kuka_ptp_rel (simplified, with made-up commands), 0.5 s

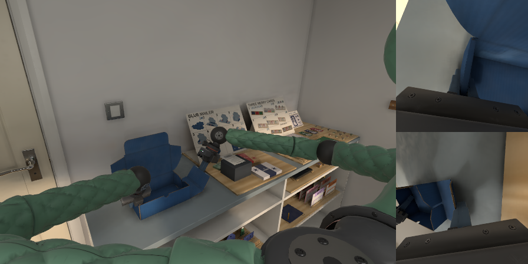R joints 69 30 -72 88 90 -71 41, 846 16 50, -2 51 -86, 20 -84 -51, 0. L joints 87 61 -104 114 50 -64 75, 788 354 19, 52 9 -85, 18 -98 0, 9. Torso joints 659. Base. Camera 5 413 604, 85 -39 -34, -42 -91 -1

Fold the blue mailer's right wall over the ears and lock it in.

R: PTP_REL {A1 1.36, A2 -0.97, A3 0.14, A4 5.96, A5 -9.77, A6 6.01, A7 4.75}
R: GRIP(38.0)
L: GRIP(7.3)
